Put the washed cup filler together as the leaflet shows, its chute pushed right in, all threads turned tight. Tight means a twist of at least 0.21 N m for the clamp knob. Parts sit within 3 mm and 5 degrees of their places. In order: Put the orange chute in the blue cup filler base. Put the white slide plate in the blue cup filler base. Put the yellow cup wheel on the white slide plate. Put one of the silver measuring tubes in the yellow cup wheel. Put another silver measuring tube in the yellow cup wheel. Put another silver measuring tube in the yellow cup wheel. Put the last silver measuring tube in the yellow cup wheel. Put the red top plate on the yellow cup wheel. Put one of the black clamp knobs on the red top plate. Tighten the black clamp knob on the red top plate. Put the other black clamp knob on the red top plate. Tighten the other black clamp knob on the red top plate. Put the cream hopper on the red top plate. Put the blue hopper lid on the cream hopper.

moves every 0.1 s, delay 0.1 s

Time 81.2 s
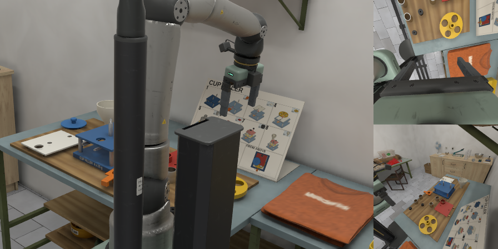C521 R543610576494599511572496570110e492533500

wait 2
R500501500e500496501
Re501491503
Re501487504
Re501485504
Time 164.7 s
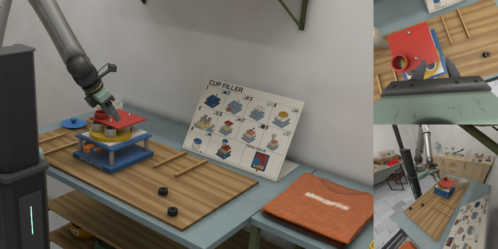C521 R450648649545584530554501416050e374523625

R519507470497530504500
R519507471498530505500
R518506471499529505500
R517506470500529505500
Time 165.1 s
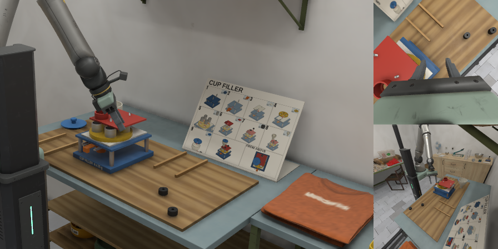C521 R458651636546588505511500401050e380524625

R516507472500530505500
R516507472501530505500
R516507473502529505500
R516507472502529505500
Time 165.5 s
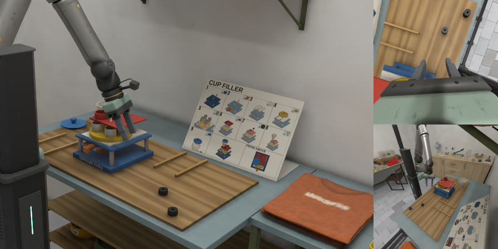C521 R466654624537592486465500406050e392526619

R516508473503529505500
R515508474503529504500
R515509474503530504500
R515509475504530503500
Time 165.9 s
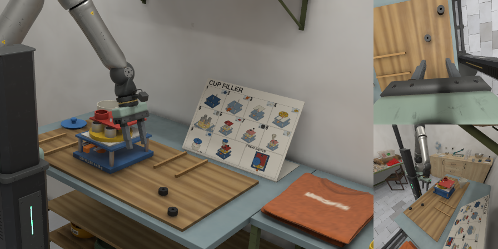C521 R473658612522595477427500431050e404530617

R516510475505529503500
R515510476505529502500
R515511476505529501500
R515512477505529501500
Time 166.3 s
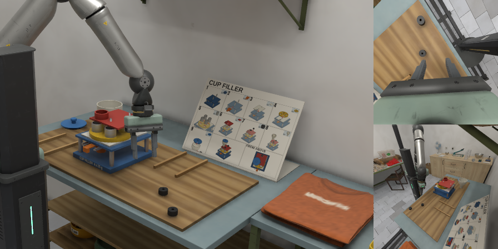C521 R480662601507597478404500471050e415536614

R516513477505529501500
R516513478505530500500
R516512477505530499500
R516512477505529498500
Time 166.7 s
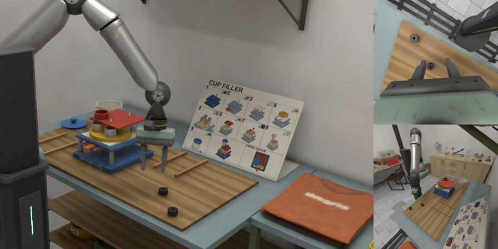C521 R487668591497599485401500517050e425544609

R517513477505529498500
R517513478505529497500
R517513478504529497500
R517512478504528497500e514518493
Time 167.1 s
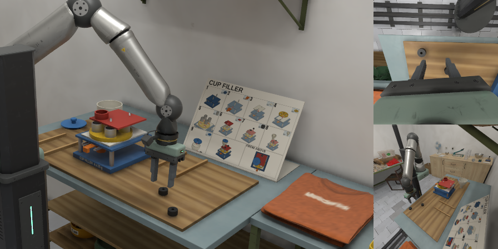C521 R494674581496600494419500559050e434551602

R516511480503526496500e512517497
R512509485502520496500e509513500
R508508489502514497500e508512503
R505511495501507499500
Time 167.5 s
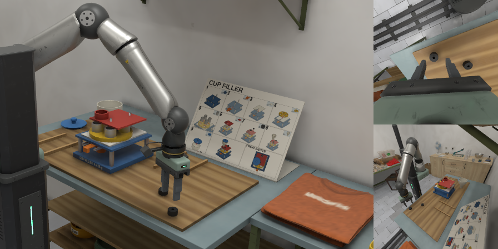C521 R500678573499600500445500583050e439558600

R502514498500503500500
R501510499
hold
hold
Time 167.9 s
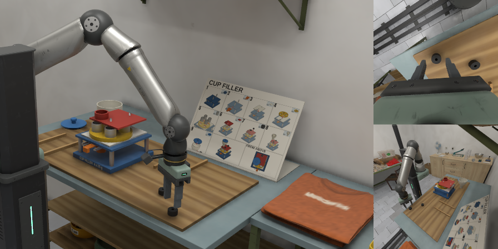C521 R501683572499600500449500586050e442563601

R499508501
R498516501
R499519501
R499517501e506511502
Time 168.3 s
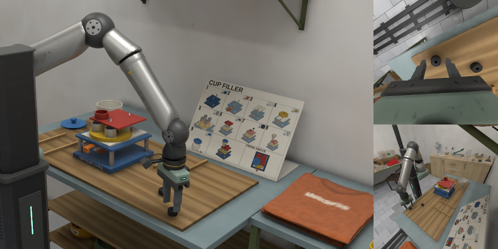C521 R501688572499600500449500586050e443565601

R500514500e505510503
R500511500
R500506500
hold
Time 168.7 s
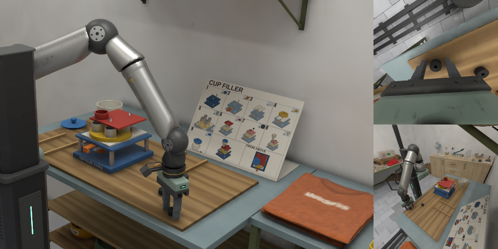C521 R501693572499600500449500586050e445569601

R500500500
hold
R500500500500500499460
R500500500500500499460
R500500500500500500468
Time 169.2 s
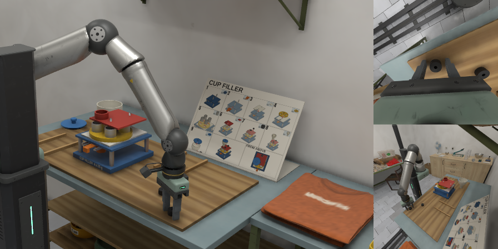C521 R501693572500600500449500586032e445569601

R500500500
R500498500
R500488500500499500500
R499479501500498500500
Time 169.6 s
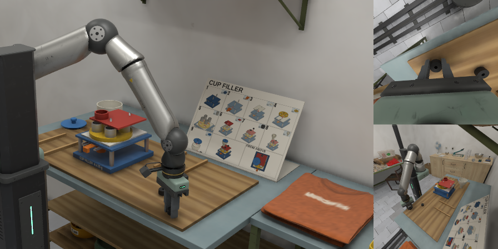C521 R501693572500600500449500586028e445569601

R496478506500495500500
R493482512500490500500
R489483520500483501500
R485482527500477501500
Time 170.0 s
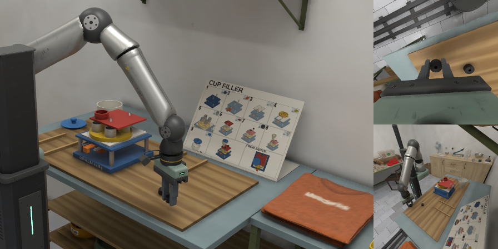C521 R499683576500600500439500579028e441562602

R482481531500473500500
R481479533500471500500
R480478534500470500500
R480479535500469501500
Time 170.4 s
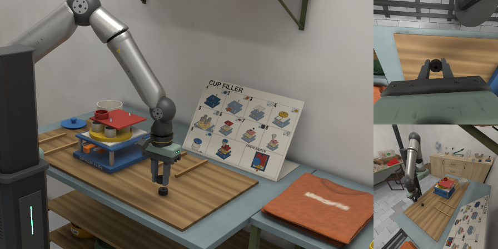C521 R490675590500600500412500547028e433551606

R480480534500470501500
R480481535500470500500
R480482535500470500500
R480483536500470501500
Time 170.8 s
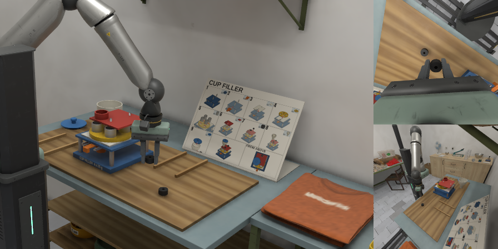C521 R481666605501600500400501501028e422541609

R479485536500470501500
R479486536500470500500
R479487538500470500500
R478488538500470500500
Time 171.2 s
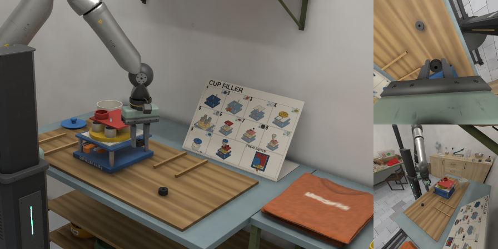C521 R472659622500600499411500455028e413534611

R478489538500470500500
R478490537500471500500
R479491538500471501500
R478491538500470501500
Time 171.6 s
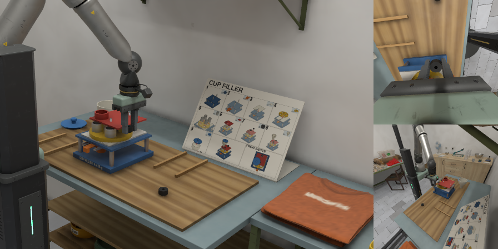C521 R462654639501600499440500420028e405530614

R478491538501470500500
R478492538501470500500
R479494537500471500500
R480496535500473500500
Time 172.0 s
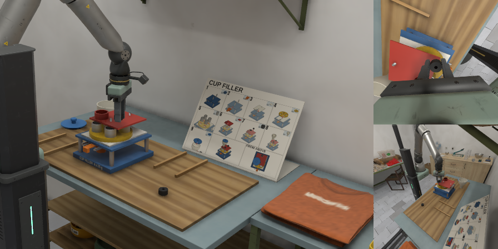C521 R452650655501600500483500401028e401528616

R483497528500478500500
R489499520500484500500
R494505512501491501500
R497509505501496501500
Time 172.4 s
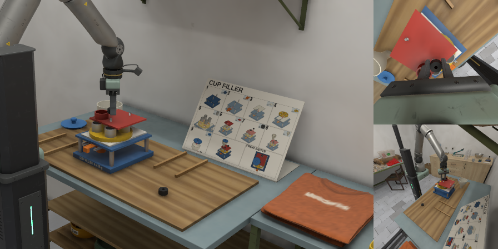C521 R445650667501600500513500401028e399529619

R499506501
hold
R500500500
hold
R500501500
R499505500
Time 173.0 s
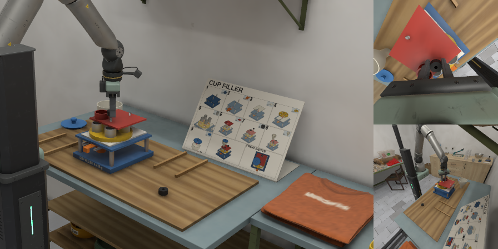C521 R445652667500600500515500401028e401530620

R499509500499500499500
R500509500
R500507500
hold
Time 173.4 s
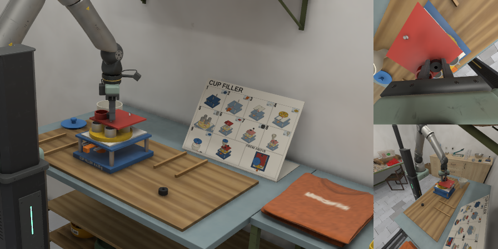C521 R445655667501600500515499401028e401531622

hold
R500501499500523500500
R500501498500547500500
R500501497500554500500
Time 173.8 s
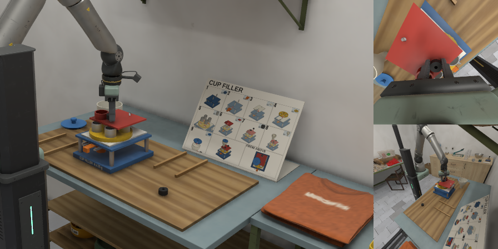C521 R445656667501600500501500400028e401531623

R499501498500554500500
R499501498500555500500
R498501498500555500500
R498501498500555500500
